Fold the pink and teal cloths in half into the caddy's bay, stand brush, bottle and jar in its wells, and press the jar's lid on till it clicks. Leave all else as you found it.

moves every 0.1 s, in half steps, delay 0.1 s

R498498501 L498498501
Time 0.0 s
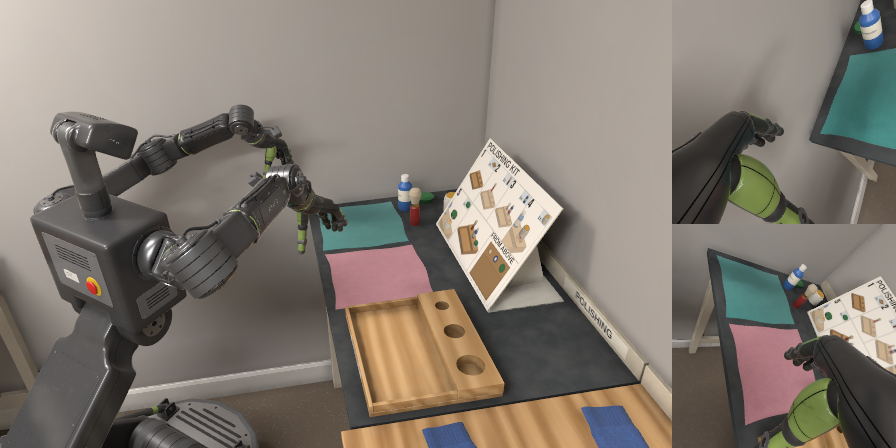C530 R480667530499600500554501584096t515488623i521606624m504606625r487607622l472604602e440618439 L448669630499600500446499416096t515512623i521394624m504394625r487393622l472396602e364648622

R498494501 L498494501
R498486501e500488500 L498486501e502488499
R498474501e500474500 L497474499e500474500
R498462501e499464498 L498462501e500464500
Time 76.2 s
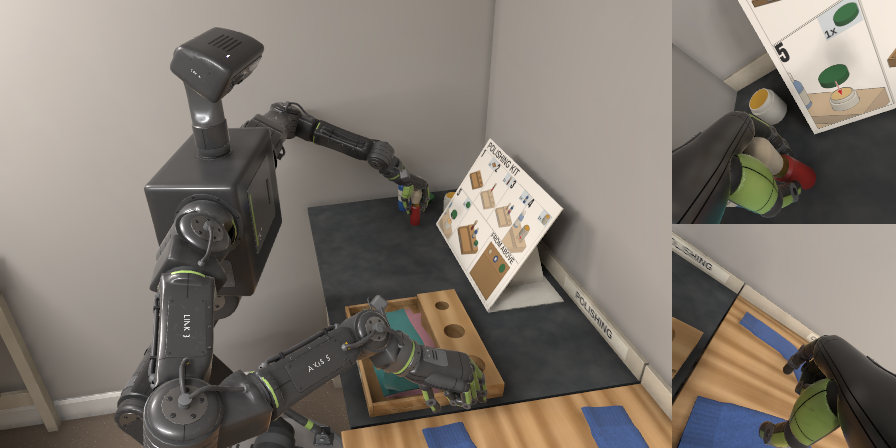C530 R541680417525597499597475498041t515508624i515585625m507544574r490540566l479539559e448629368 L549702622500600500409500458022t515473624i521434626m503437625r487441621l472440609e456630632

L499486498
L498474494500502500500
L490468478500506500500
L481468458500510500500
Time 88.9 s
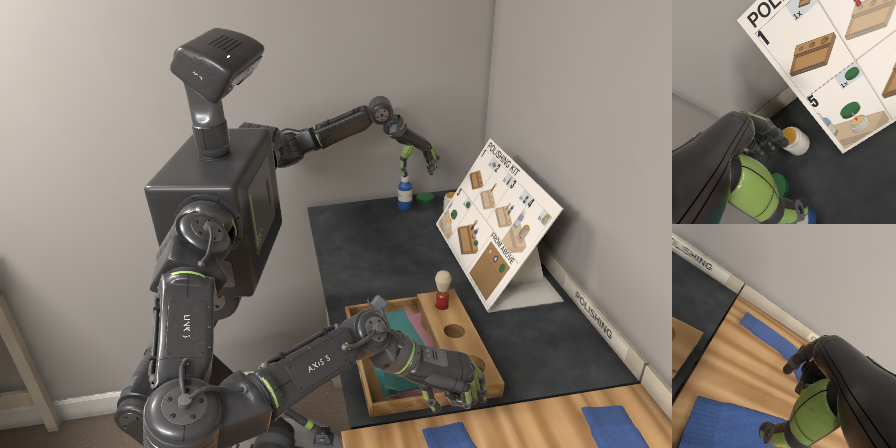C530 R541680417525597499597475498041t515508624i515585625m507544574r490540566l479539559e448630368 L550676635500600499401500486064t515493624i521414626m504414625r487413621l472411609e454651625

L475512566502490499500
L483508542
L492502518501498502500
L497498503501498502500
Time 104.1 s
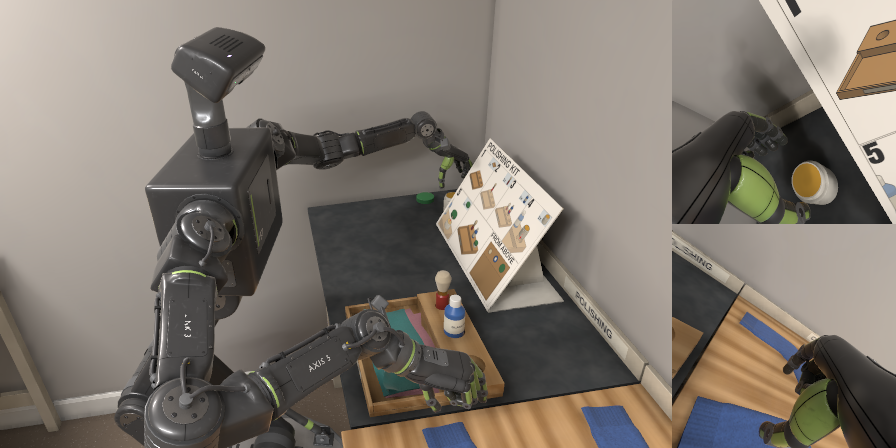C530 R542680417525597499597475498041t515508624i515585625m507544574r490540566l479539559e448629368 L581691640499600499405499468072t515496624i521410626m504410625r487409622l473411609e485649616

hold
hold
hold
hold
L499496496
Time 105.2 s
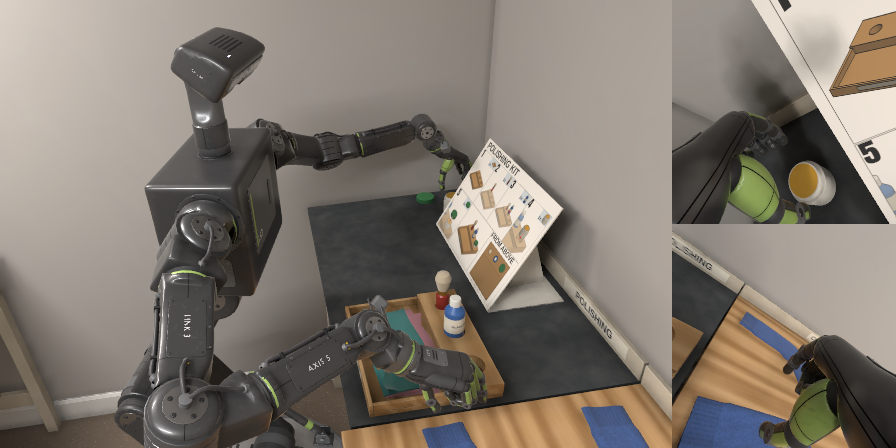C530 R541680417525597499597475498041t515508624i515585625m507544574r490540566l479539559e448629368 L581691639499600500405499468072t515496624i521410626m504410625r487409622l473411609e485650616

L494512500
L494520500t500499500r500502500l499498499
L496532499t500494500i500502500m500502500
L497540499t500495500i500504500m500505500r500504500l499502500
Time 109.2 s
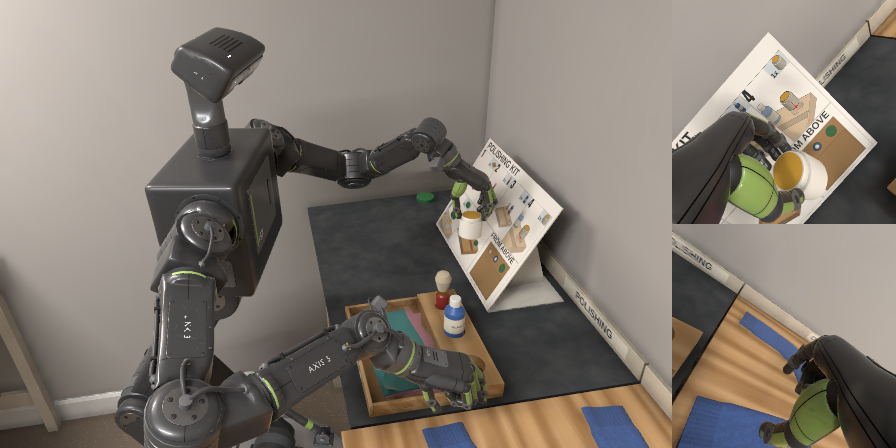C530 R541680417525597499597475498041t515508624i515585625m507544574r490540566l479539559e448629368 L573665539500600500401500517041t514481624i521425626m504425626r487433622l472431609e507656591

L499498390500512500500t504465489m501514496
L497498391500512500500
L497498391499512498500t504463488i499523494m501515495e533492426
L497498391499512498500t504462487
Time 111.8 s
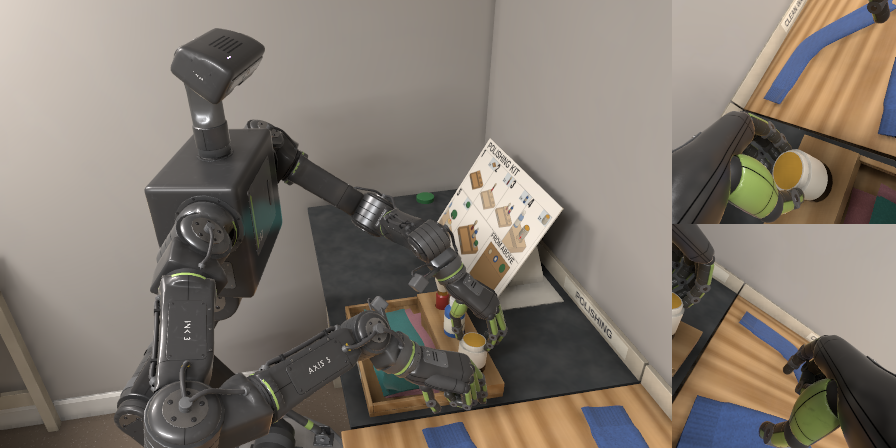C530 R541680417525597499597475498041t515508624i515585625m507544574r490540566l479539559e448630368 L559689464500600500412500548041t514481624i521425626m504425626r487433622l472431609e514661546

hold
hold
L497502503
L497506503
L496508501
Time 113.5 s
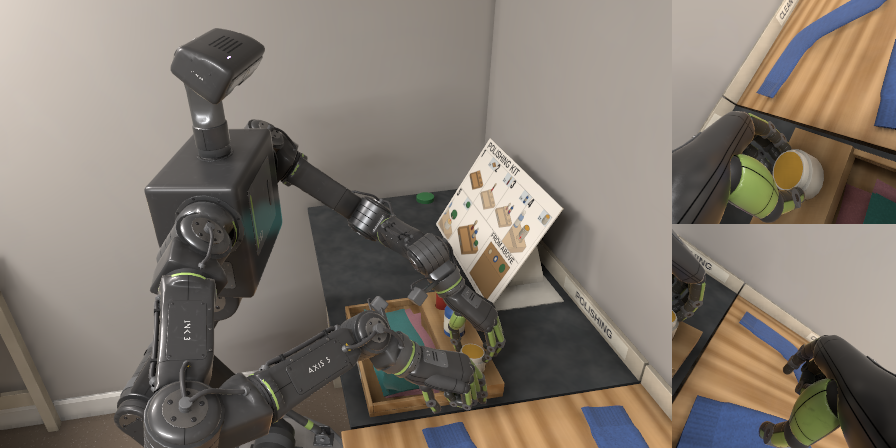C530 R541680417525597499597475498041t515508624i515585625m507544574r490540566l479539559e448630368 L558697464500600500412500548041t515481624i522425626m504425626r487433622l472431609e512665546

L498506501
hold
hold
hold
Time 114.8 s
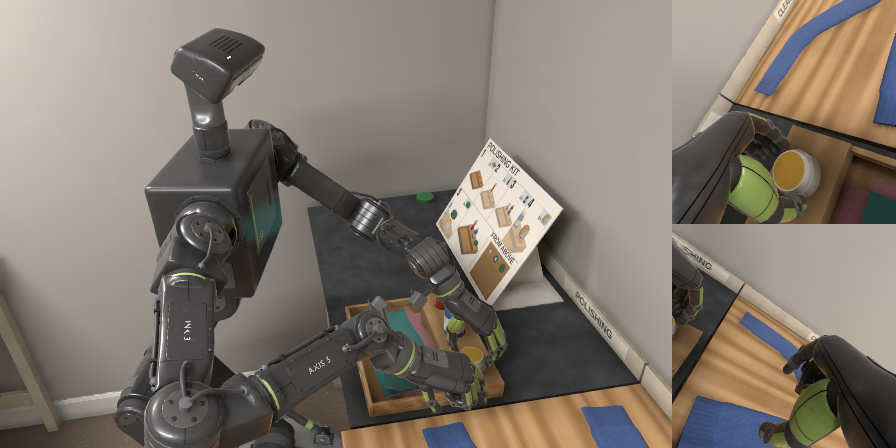C530 R541680417525597499597475498041t515508624i515585625m507544574r490540566l479539559e448630368 L558699464499600500412500548053t515487625i521420625m504420625r487420622l472418610e511665546

hold
Li500501500m500501500
Lt500499499
hold
L499490503t499505500i500495500m500495500r500495500l501496500
L498474505e511486500
L497450514502498499500l500497500
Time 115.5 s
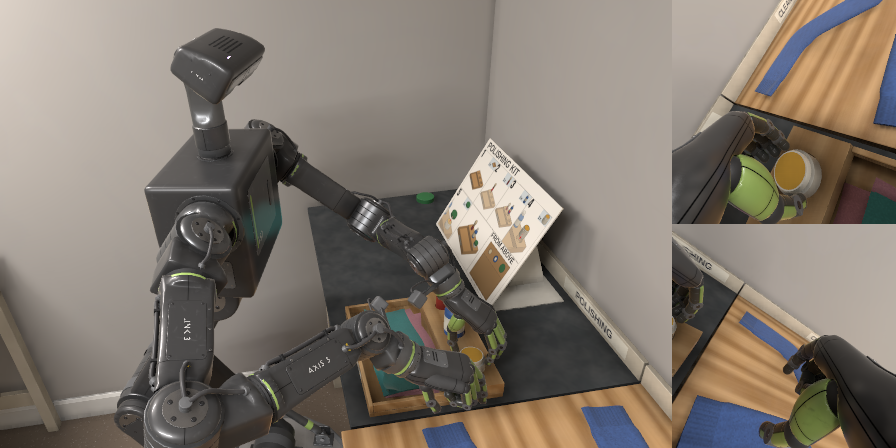C530 R541680417525597499597475498041t515508624i515585625m507544574r490540566l479539559e448630368 L558696464500600500412500548058t515490625i521417625m504417625r487416622l473414610e512664547

L495426527t500501500
L493412541502496499500
L491410552504494499500
L492422567504494499500t500501500r500499500
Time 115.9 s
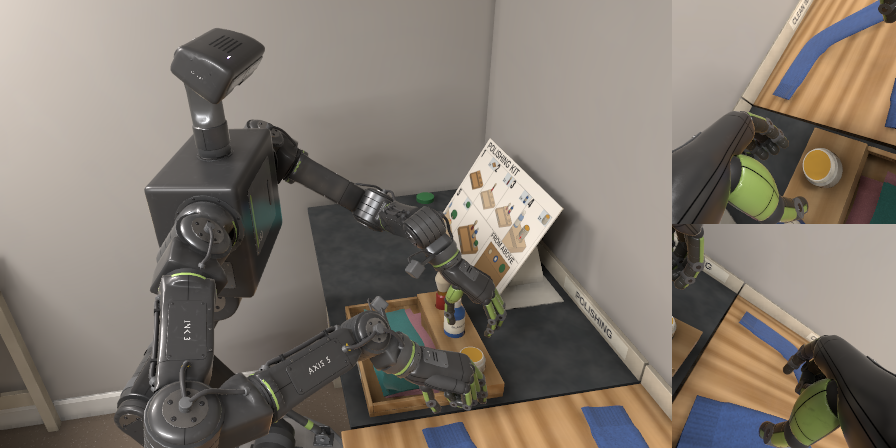C530 R541680417525597499597475498041t515508624i515585625m507544574r490540566l479539559e448630368 L557679472501600502411500545060t515490625i521416625m504416625r487415622l472413610e516659551

L498442582504494499500e519468559
L502466595504492501500i500499500m500499500l500499500e514466580
L508484605504492501500e500480587
L510496611503494501500t500501500i500499500m500499500r500499500e485494588
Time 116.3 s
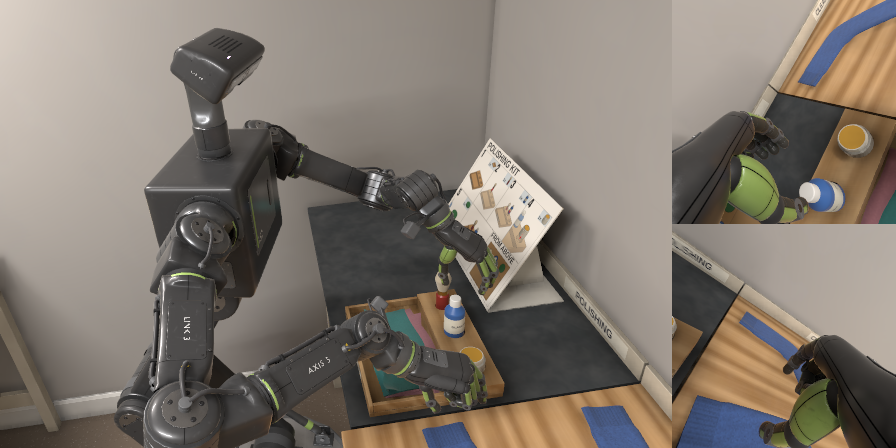C530 R541680417525597499597475498041t515508624i515585625m507544574r490540566l479539559e448629368 L558671491502600504408500540061t515491625i521415625m504415625r487415622l472412610e518653567

L511500613503494501500
L508498612504494499500i500499500m500499500l501499500
L508498610504494499500
L510498611504492501500t500501500i500499500m500499500r500499500
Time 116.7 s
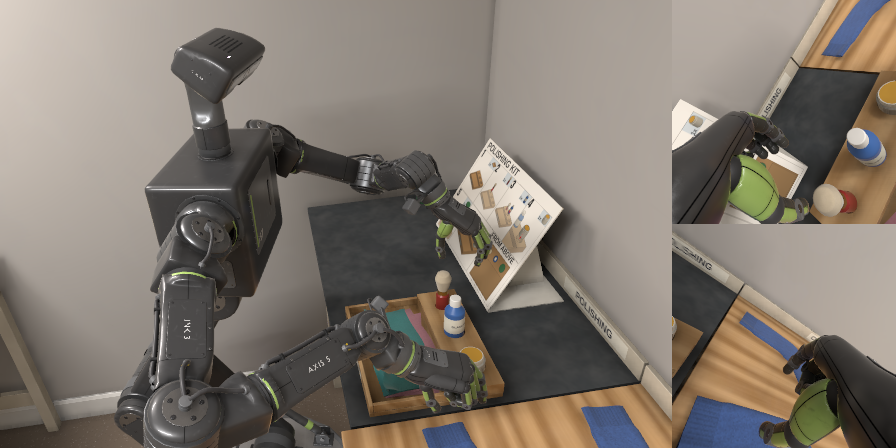C530 R541680417525597499597475498041t515508624i515585625m507544574r490540566l479539559e448629367 L560671516502600507407499536063t515492625i521414625m504414625r487414622l473411609e511653587

L511498613504492501500
L508500612504494499500t500501500i500499500m500499500r500499500l500499500
L510498611504494499500
L510498611504492499500t500501500i500499500m500499500r500499500l500499500
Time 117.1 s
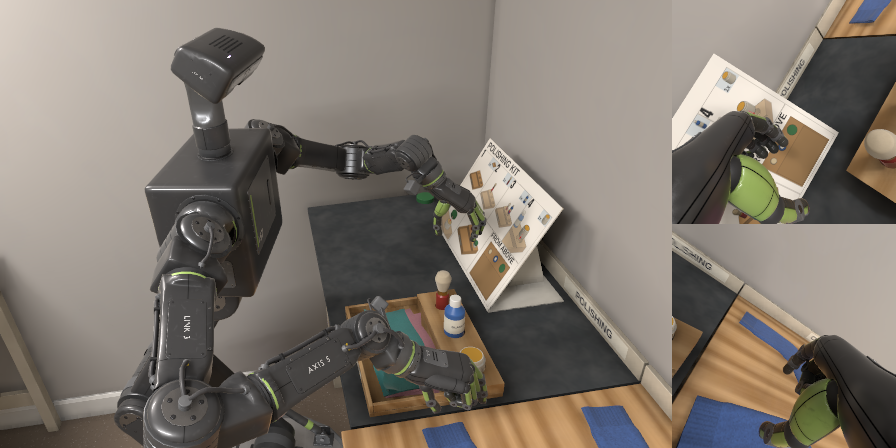C530 R541680417525597499597475498041t515508624i515585625m507544574r490540566l479539559e448629367 L563671540502600510405499531065t515493625i521413625m504413625r487413622l473411609e501649604

L510498611502492499500l500499500e447466566
L508498610502492499500t500502500i500499500m500499500r500499500l500499500
L508498612504494499500t500501500
L508500612504494501500t500501500i500499500m500499500r500499500l500499500
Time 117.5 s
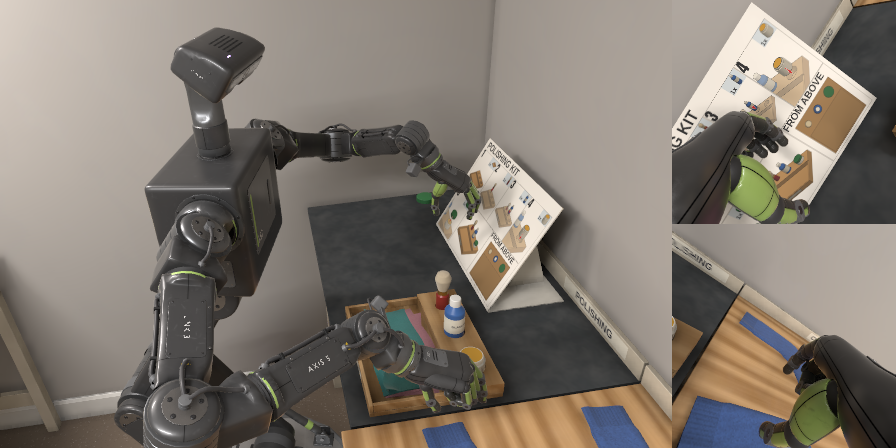C530 R541680417525597499597475498041t515508624i515585625m507544574r490540566l479539559e448629368 L565671565502599512403499526067t515494625i521412625m504412625r487412622l473410609e489642618

L510498611504492499500
L510498609504492499500t500501500i500499500m500499500r500499500
L510498609504492499500l500499500
L510498609504494499500t500501500i500499500m500499500r500499500
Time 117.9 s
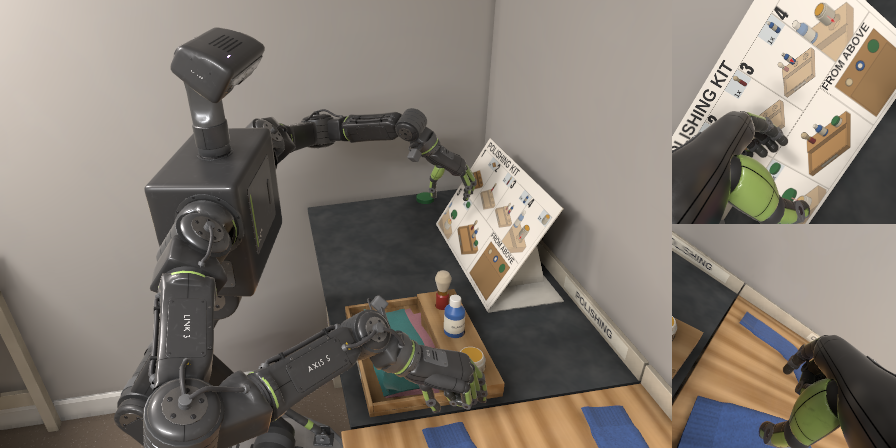C530 R541680417525597499597475498041t515508624i515585625m507544574r490540566l479539559e448629368 L567671586501599514402498521068t515495625i521412625m504412625r487411622l473409609e481636624

L508498612504494499500
L508498610504492499500t500501500i500499500m500499500r500499500l500499500
L510496609504492499500t500501500
L510496609504494499500t500502500i500499500m500499500r500499500l500498499
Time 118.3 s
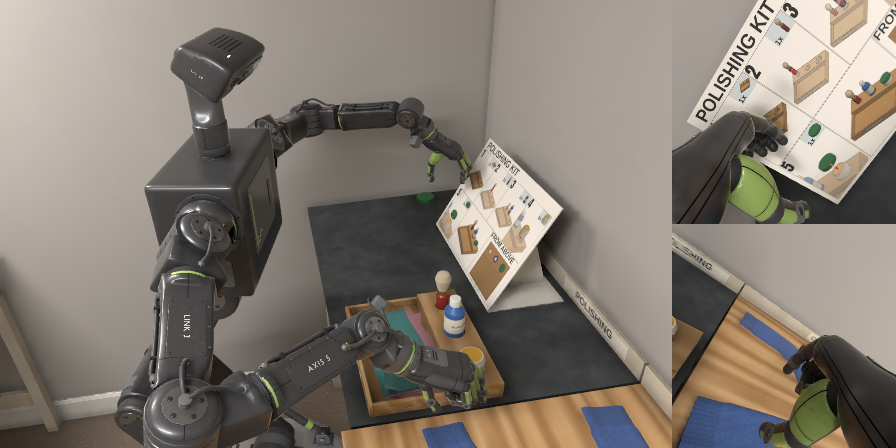C530 R541680417525597499597475498041t515508624i515585625m507544574r490540566l479539559e448629368 L570670613501599517401498516070t515495625i521411625m504411625r487410622l473409609e473628629

L509498607506494498500
L506504606506492498500m500499500
L502510601504492499500
L494528589504494499500
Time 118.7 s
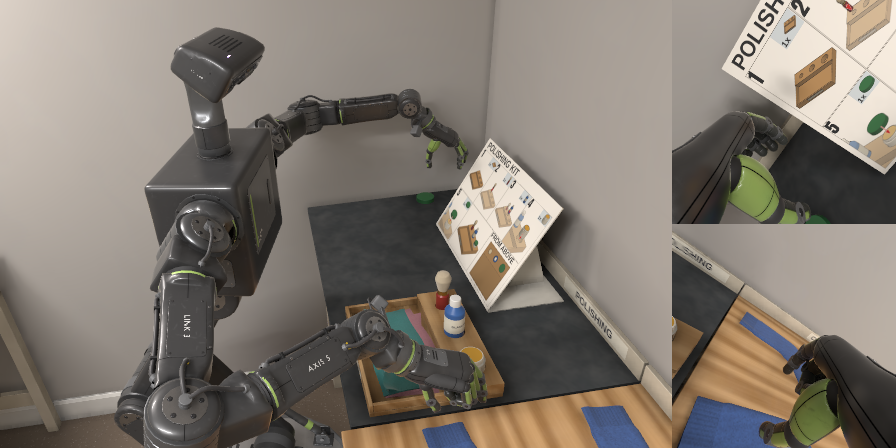C530 R542680417525597499597475498041t515508624i515585625m507544574r490540566l479539559e448629368 L571672637501598520401499511072t515497625i521410625m504410625r487410622l473408608e472628629

L482552574504494499500
L471570566506492498500
L467580561506492498500
L469580549504494499500
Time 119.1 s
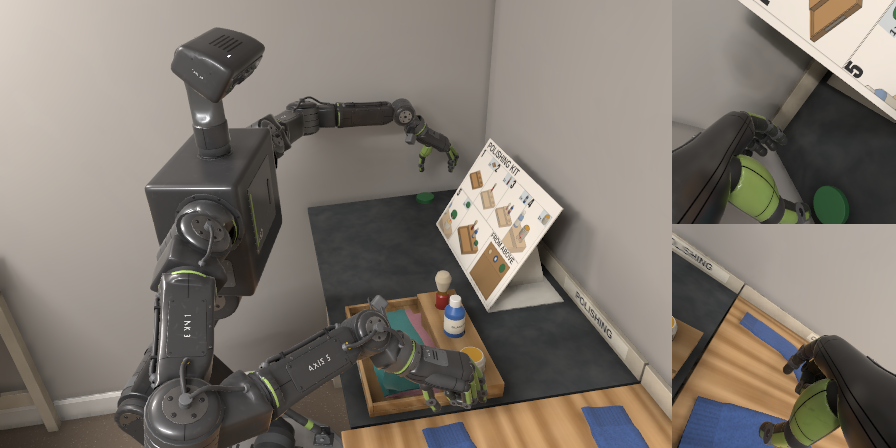C530 R542680417525597499597475498041t515508624i515585625m507544574r490540566l479539559e448629368 L567684651501598522400499506072t515497625i521410625m504410625r487410622l473408608e470628630

L476576539502494499500e497514497
L484560525502496499500
L491538510
L494520500
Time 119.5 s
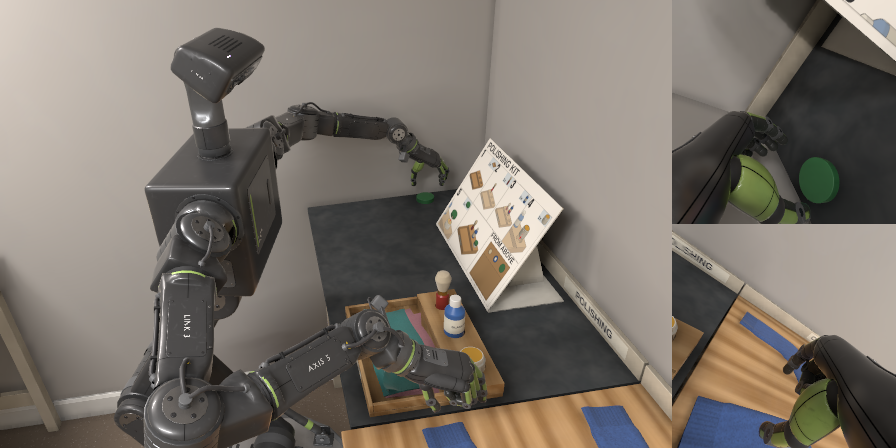C530 R542680418525597499597475498041t515508624i515585625m507544574r490540566l479539559e448630368 L563700659501597523400500503072t515497625i521410625m504410625r487410622l473408608e469632629

L497504499
hold
hold
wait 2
L499496496
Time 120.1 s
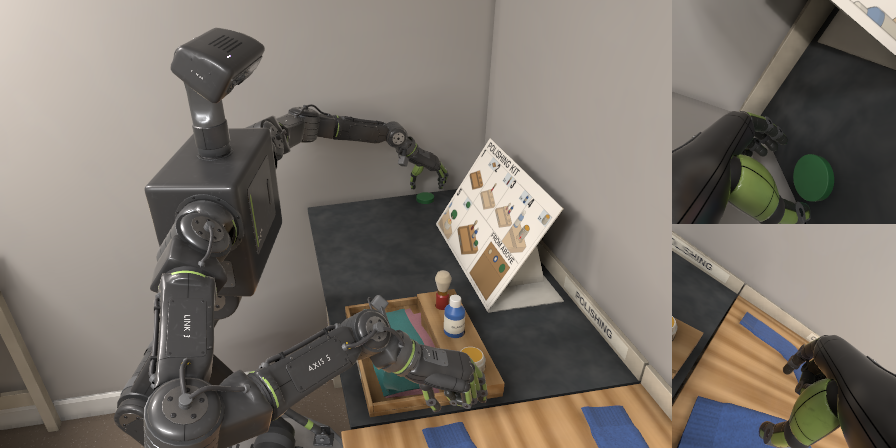C530 R542680417525597499597475498041t515508624i515585625m507544574r490540566l479539559e448630368 L563701659501597523400500503072t515497625i521410625m504410625r487410622l473408608e470633629

L498496494
hold
hold
hold
L496500501
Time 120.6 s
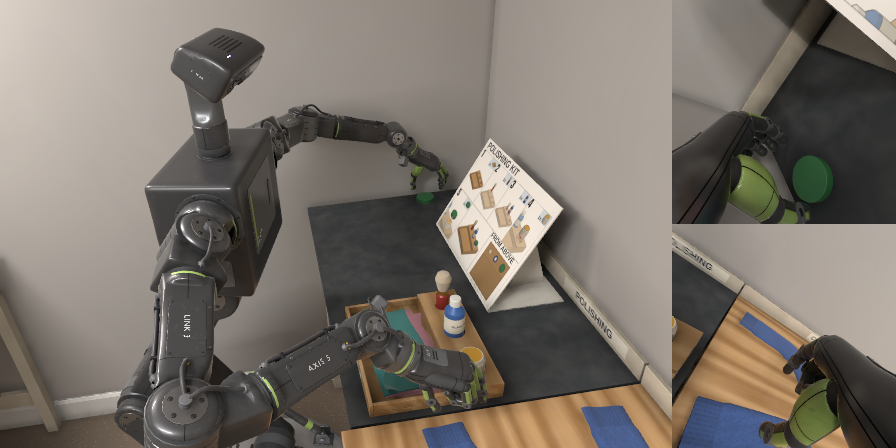C530 R542680417525597499597475498041t515508624i515585625m507544574r490540566l479539559e448630368 L563701658501597523400500503072t515497625i521410625m504410625r487410622l473408608e469632629

L497504503
L496514506l500501501
L496524506i500501500
L496534501t500496500i500503500m500502500
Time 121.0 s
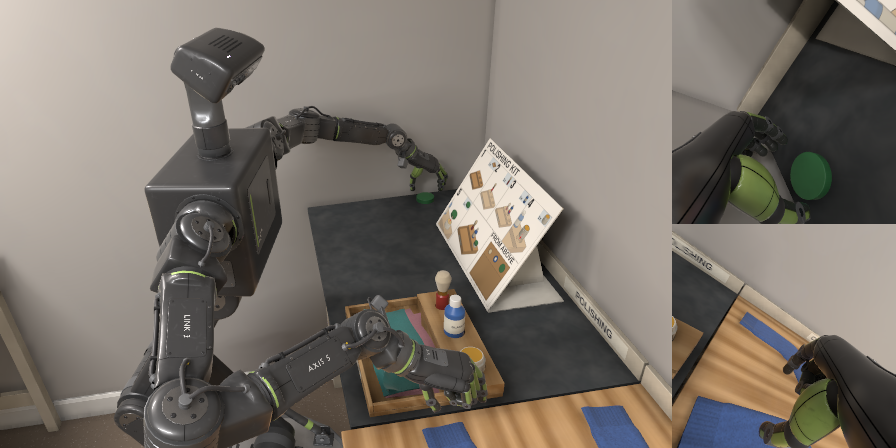C530 R541680417525597499597475498041t515508624i515585625m507544574r490540566l479539559e448630368 L562705659501597523400500503072t515497625i521410625m504410625r487410622l472408608e470635628

L498536501t500497500i500505500m500505500r500505500l500506501
L497528499t500490500i500512500m500512500r500512500l500514501
L497514499t500490500i500512500m500512500r500512500l500513500
L497504499t500490500i500512500m500512500r500512500l500510500
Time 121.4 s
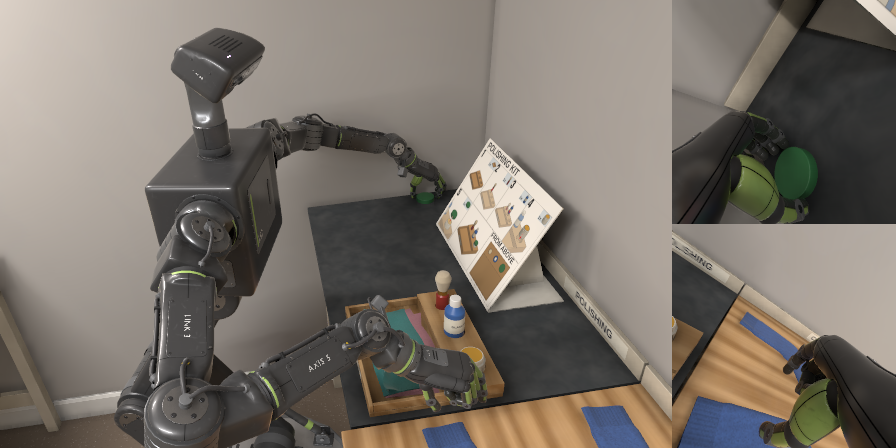C530 R542680417525597499597475498041t515508624i515585625m507544574r490540566l479539559e448630368 L563711660501597523400500503054t515489625i521419625m504421625r487420622l473422609e472639627

Lt500503500i499500500m500512500r500512500l500511500
Lt501494499i500504499m500500499r500503500l499500500
Lt502477496i500511498m500501498l500497500
Lt503462491i500519497m500504498
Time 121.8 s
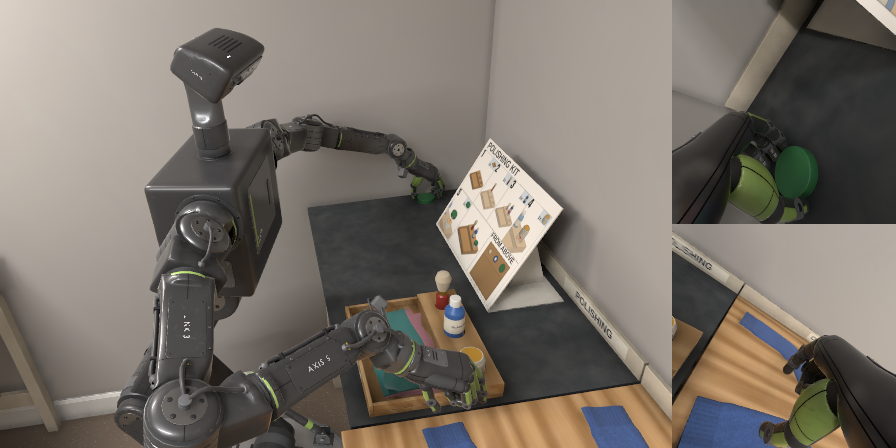C530 R541680417525597499597475498041t515508624i515585625m507544574r490540566l479539559e448630368 L563711660501597523400501503051t515487624i521420625m504423625r487427622l472426609e472639627

L496502499t502464491i499521497m501509498
Lt503463490i499526495m501514497r500503500l500503500
Lt503464490m501515497
L496502499501500502500
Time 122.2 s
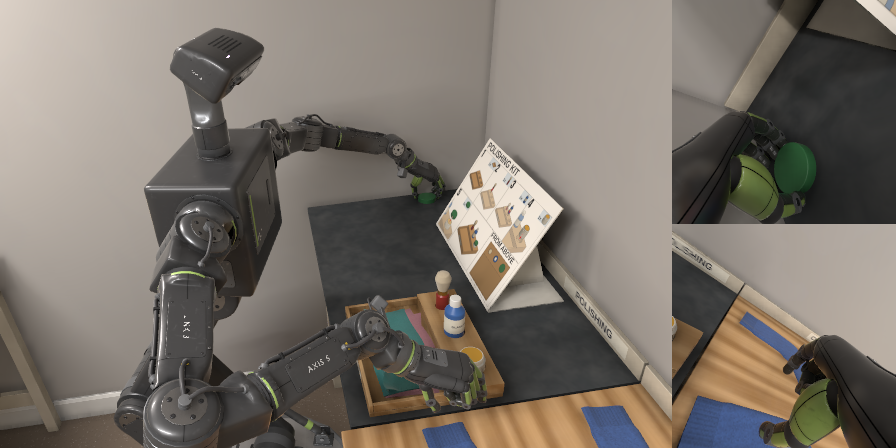C530 R541680417525597499597475498041t515508624i515585625m507544574r490540566l479539559e448630368 L563711660502597523400501503048t515485624i521420625m504423625r487429622l472427610e472639627

hold
hold
L496492495
L497476491
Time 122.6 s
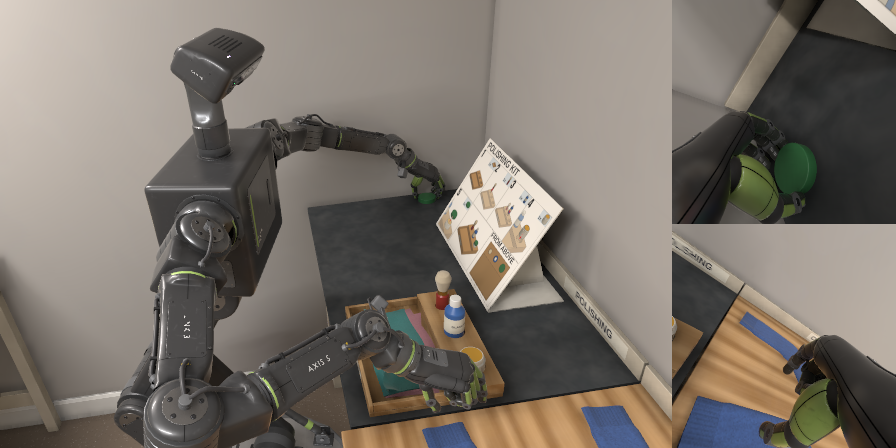C530 R542680417525597499597475498041t515508624i515585625m507544574r490540566l479539559e448630368 L562711659501597524400500503048t515485624i521420625m504424625r487429622l472427610e471638627

L503452478500502500500
L509434461500504500500
L515424441500506500500
L521422429500508500500
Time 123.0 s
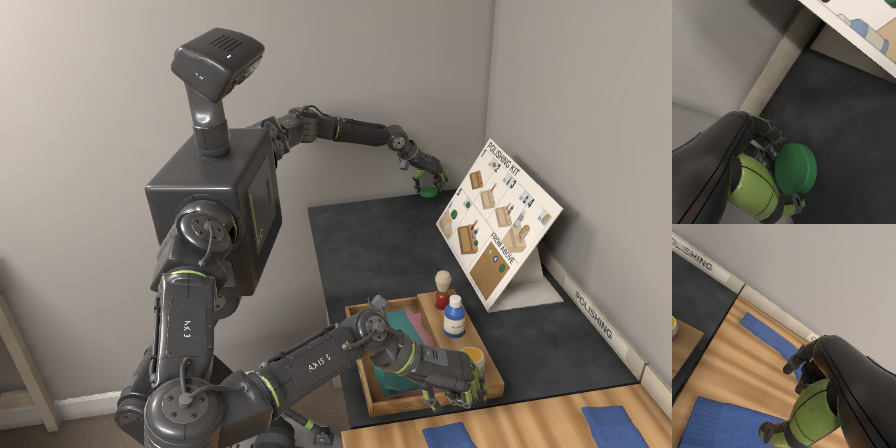C530 R541680418525597499597475498041t515508624i515585625m507544574r490540566l479539559e448630368 L565698651501597524400500506048t515485624i521421625m504424625r487429622l472428610e469631629

L523424422500508500500
L523424422500508500500
L523424422498508501500
L524424419498510501500
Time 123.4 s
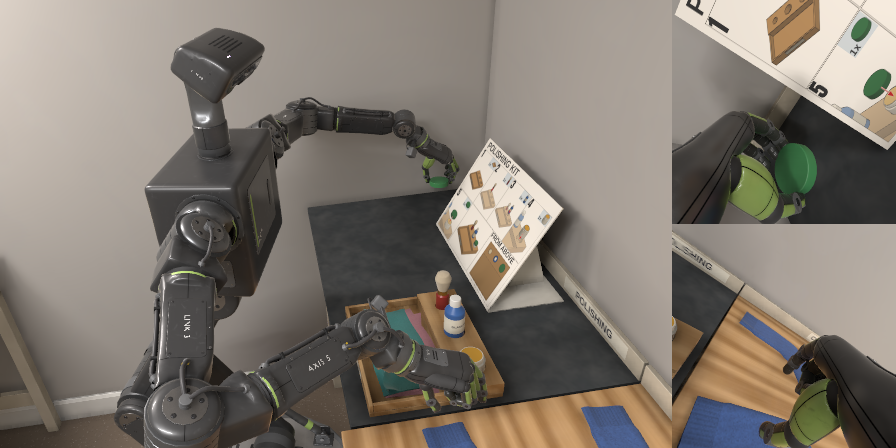C530 R542680417525597499597475498041t515508624i515585625m507544574r490540566l479539559e448630368 L570682634503597524401500512048t515485624i521421625m504424625r487429622l472428610e470628629

L524424419500510500500
L524424419500510500500
L521432416499508498500
L517442411499508498500
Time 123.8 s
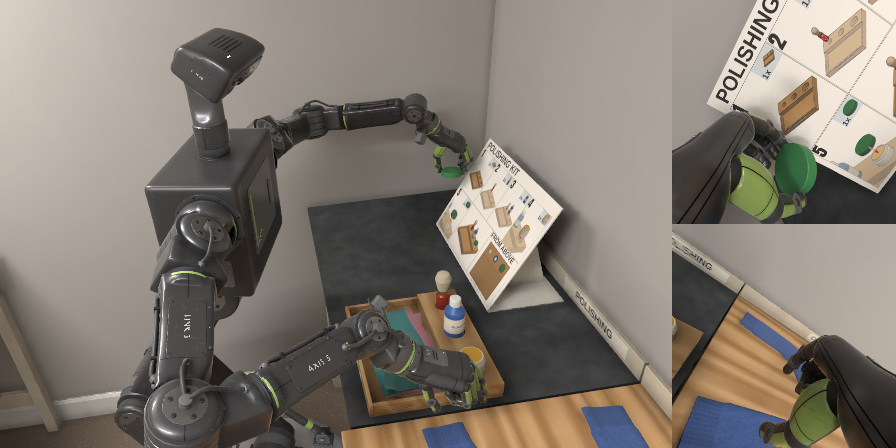C530 R542680417525597499597475498041t515508624i515585625m507544574r490540566l479539559e448630368 L576667617505597524402500518048t515485624i521421625m504424625r487429622l472428610e477632626

L510462405500510500500
L504480399498510501500
L499494392498510501500
L497500391500508500500
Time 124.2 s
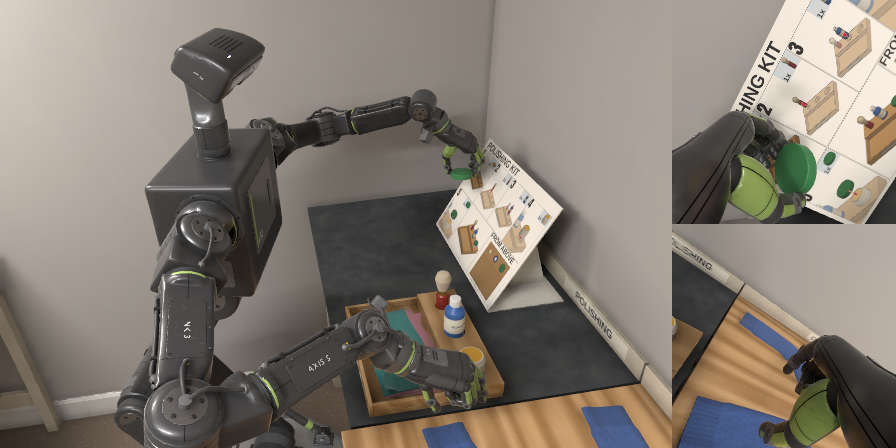C530 R542680417525597499597475498041t515508624i515585625m507544574r490540566l479539559e448630368 L577662595506597523403500525048t515485624i521421625m504424625r487429622l472428610e486636621

L496504389500508500500e542520468
L496502389500510500500
L495502391500510500500
L494504389500508500500
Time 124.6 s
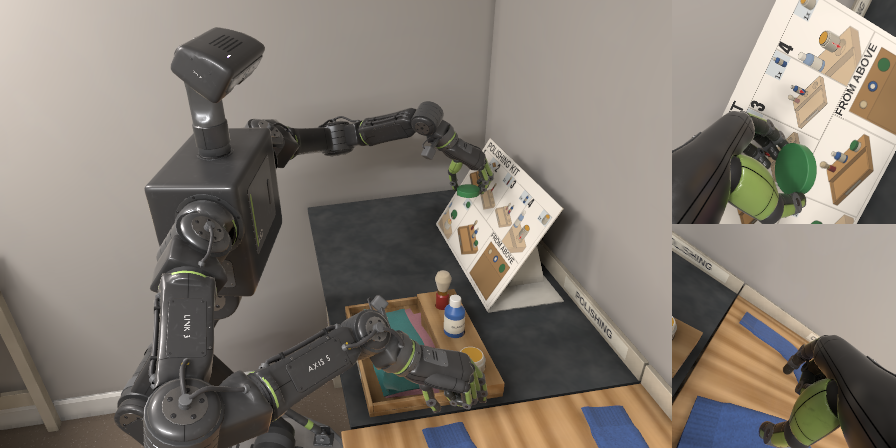C530 R541680417525597499597475498041t515508624i515585625m507544574r490540566l479539559e448629368 L577663571508597523405500532048t515485624i521421625m504424625r487429622l472428610e496641613

L496502389500508500500
L496502389500510500500
L497502391499510498500
L496502393499508498500
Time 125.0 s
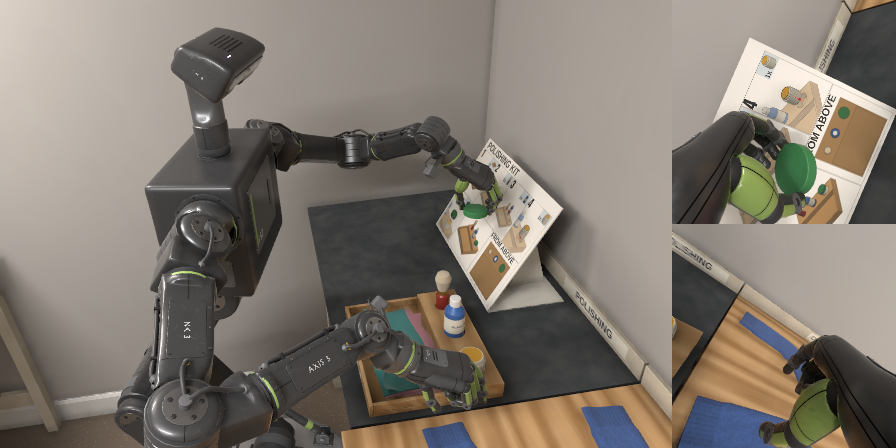C530 R542680417525597499597475498041t515508624i515585625m507544574r490540566l479539559e448629368 L577664546510597522408501538048t515485624i521421625m504424625r487429622l472428610e507646600

L495504391498508501500
L495504391500510500500
L495504391500510500500
L496502393499508498500e535498421
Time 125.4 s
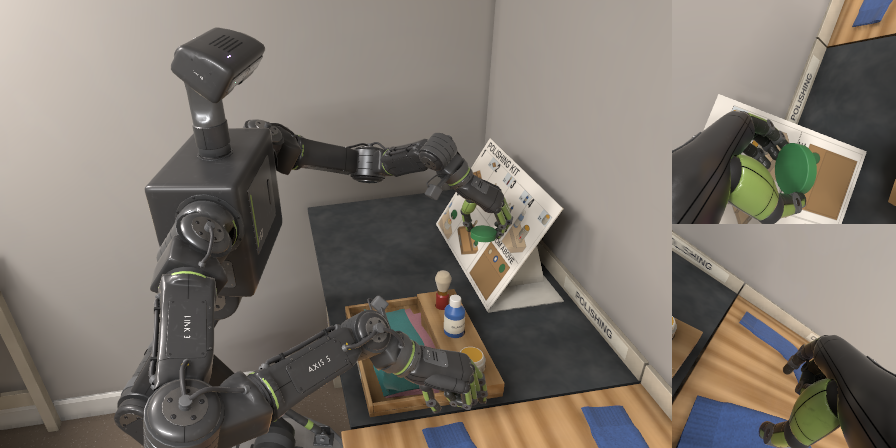C530 R541680417525597499597475498041t515508624i515585625m507544574r490540566l479539559e448629368 L577666522511597521410500544048t515485624i521421625m504424625r487429622l472428610e516648583

L495502391499508498500
L495502391499510498500
L495502391498510501500
L496504393498508501500
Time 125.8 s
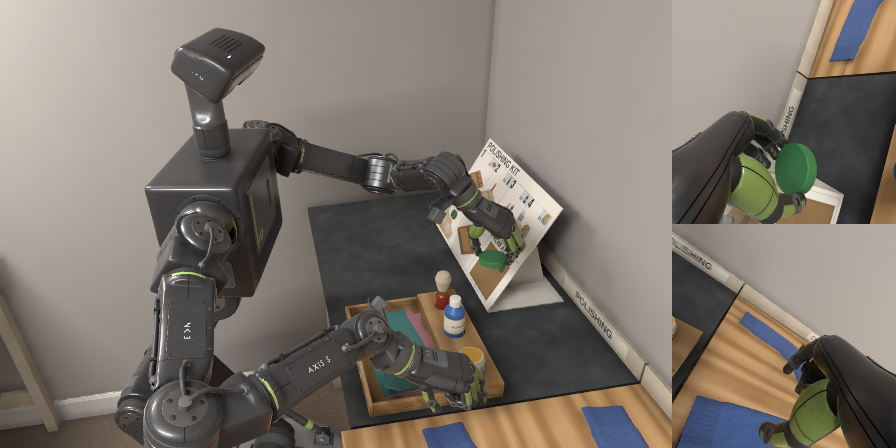C530 R541680417525597499597475498041t515508624i515585625m507544574r490540566l479539559e448629368 L576667497512597520413500550048t515485624i521421625m504424625r487429622l472428610e521647565

L489510400499508498500
L481516407499510498500
L465532421499510498500
L451550435499508498500e488522462
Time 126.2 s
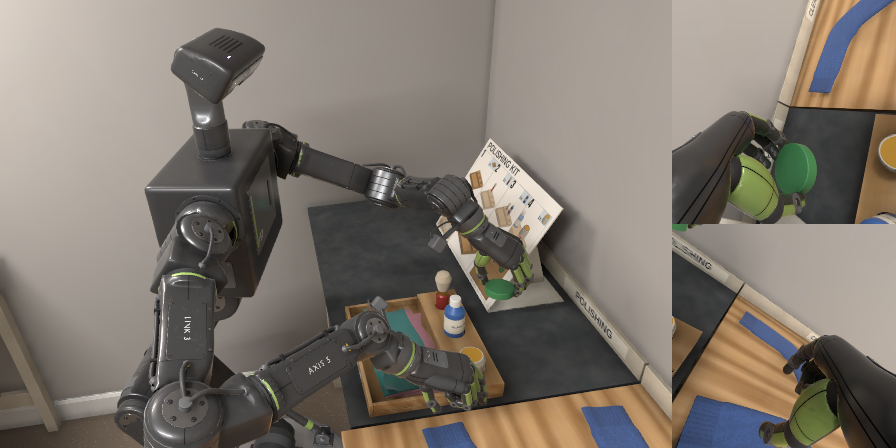C530 R541680417525597499597475498041t515508624i515585625m507544574r490540566l479539559e448629368 L572671476514597520417500556048t515485624i521421625m504424625r487429622l472428610e522648549

L442562446497508499500
L441566453498508501500
L454564466498506501500
L468556477500504500500
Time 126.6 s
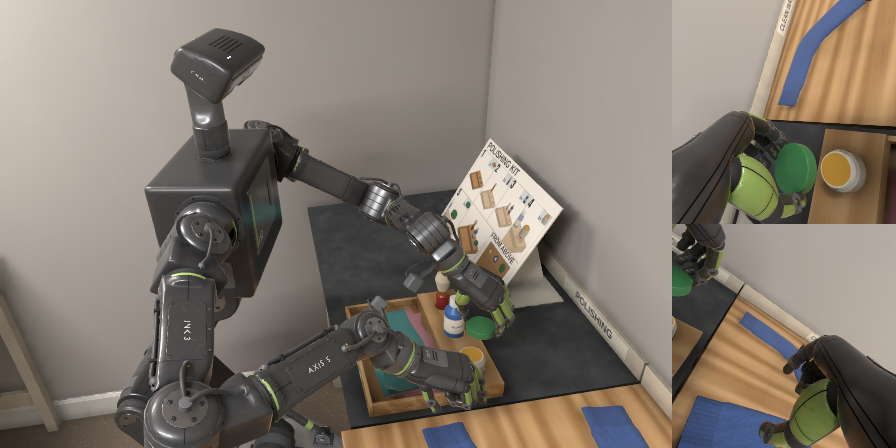C530 R541680417525597499597475498041t515508624i515585625m507544574r490540566l479539559e448630368 L561686465515597518420501560048t515485624i521421625m504424625r487429622l472428610e518656544

L481542490
L493526498
L499510503
hold
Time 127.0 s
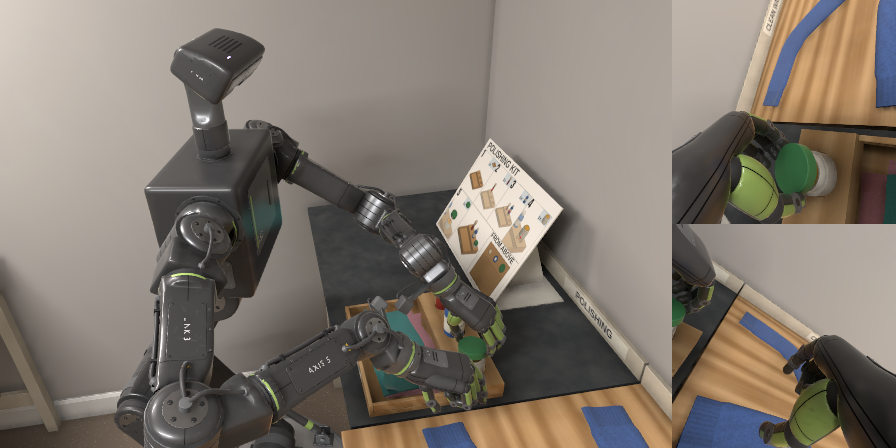C530 R541680417525597499597475498041t515508624i515585625m507544574r490540566l479539559e448630368 L559693464515597518420501561048t515485624i521421625m504424625r487429622l472428610e515659543

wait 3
L499498504
L498498507
L498498505
hold
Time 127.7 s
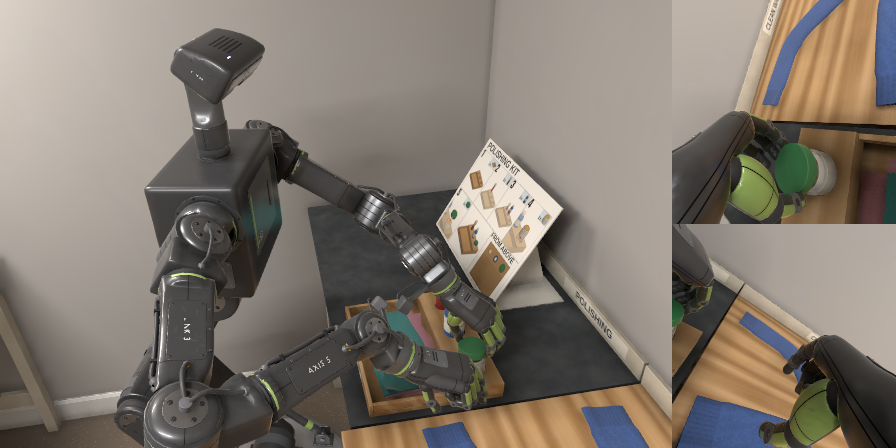C530 R541680417525597499597475498041t515508624i515585625m507544574r490540566l479539559e448630368 L559693464515597518421501561048t515485624i521421625m504424625r487429622l472428610e515659544

hold
L496500501502500499500
L496506501505500496500
L496508501507500495500
L496508501505500496500
